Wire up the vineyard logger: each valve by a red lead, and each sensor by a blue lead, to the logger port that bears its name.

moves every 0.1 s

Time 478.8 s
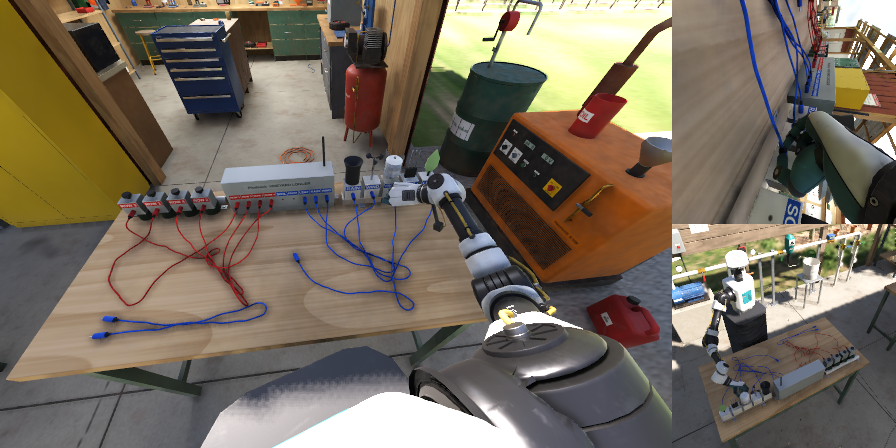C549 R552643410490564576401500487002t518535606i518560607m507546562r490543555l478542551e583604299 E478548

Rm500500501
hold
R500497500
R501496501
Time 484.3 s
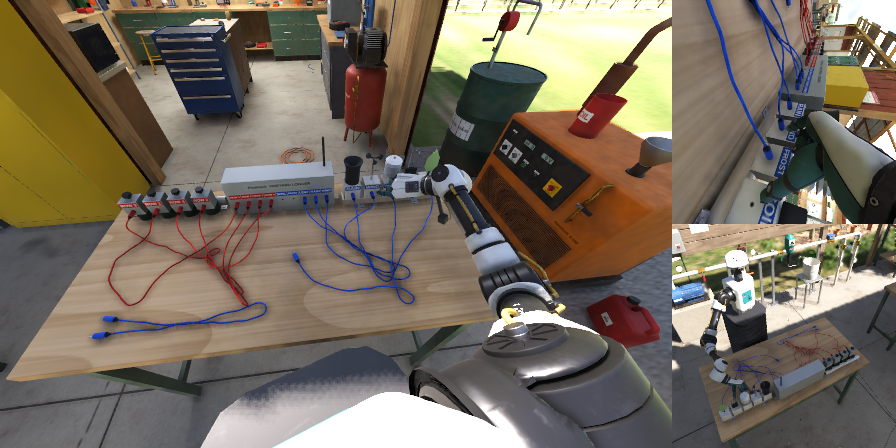C549 R553635410491565576401500488070t516489623i515605624m506544575r490540566l479539560e586602299 E478548

hold
hold
Rt500512502i500488502
Rt500517502i500482502
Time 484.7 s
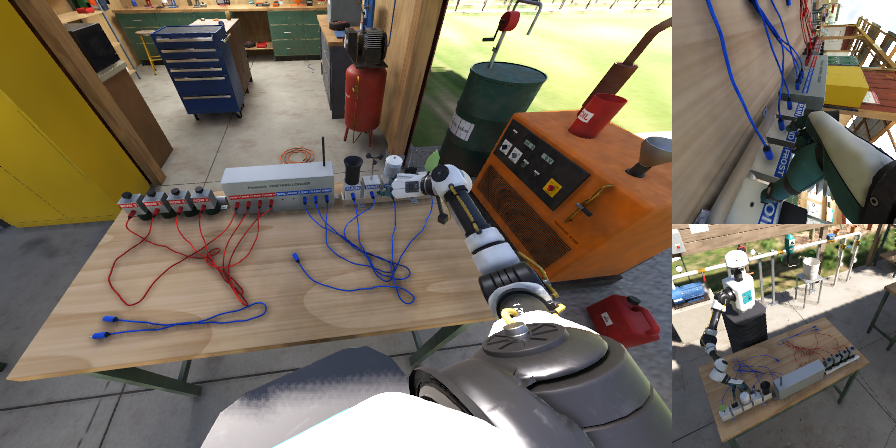C549 R553635410491565576401500488063t515494624i515599625m506544575r490540566l479539560e586602299 E478548

Rt500516501i500484501
Rt500511500i500489500
Rt500511500i500489500
Rt500514500i500488500
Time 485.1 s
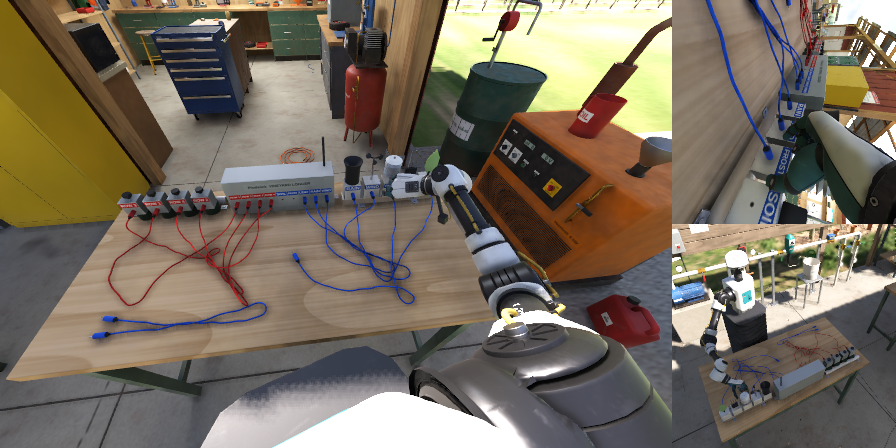C549 R553635410491565576401500488037t516510625i515582626m506544575r490540566l479539560e586602299 E478548

Ri500488500
Rt500509500i500488500
Rt500509500i500488500
Rt500509500i500494500
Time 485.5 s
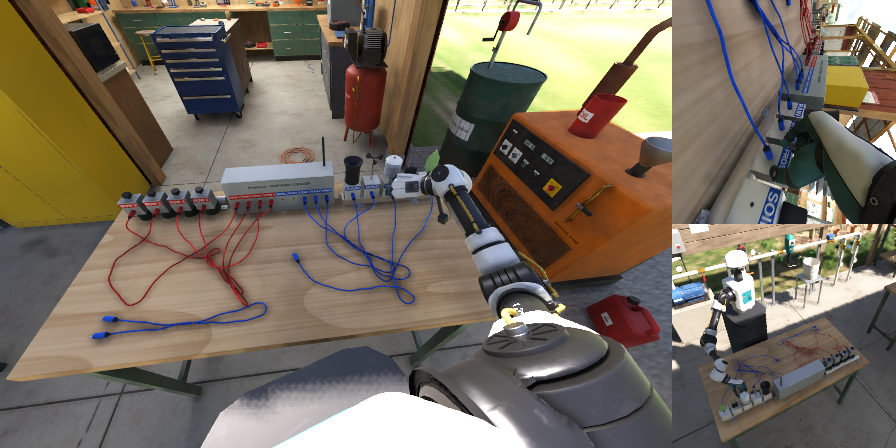C549 R553635410491565576401500488017t515523625i515567626m506544575r490540566l479539560e586602299 E478548

Rt500503500
Rt501512497i502486496m500500498r500500499l500501499
Rt500504500i500497500m501500500r500501500l500501500
Rt500511497i501490497m500500499r500500499l500500499
